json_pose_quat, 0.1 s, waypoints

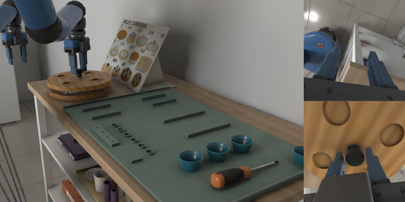R 488 106 90, 0 0 -100, -98 -18 0, 41. L 416 457 82, 0 0 -100, 100 -9 0, 50. Base. Camera -294 -987 429, 70 63 -34, 67 -74 0
{"right": {"position": [0.488, 0.106, 0.090], "rotation": [0.001, -0.768, 0.640, 0.001], "gripper": 0.041}, "left": {"position": [0.416, 0.457, 0.082], "rotation": [0.002, -0.740, -0.673, 0.002], "gripper": 0.050}, "base": [0.000, 0.000, 0.000]}

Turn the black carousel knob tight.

{"right": {"rotation": [0.001, -0.962, 0.275, 0.001]}}
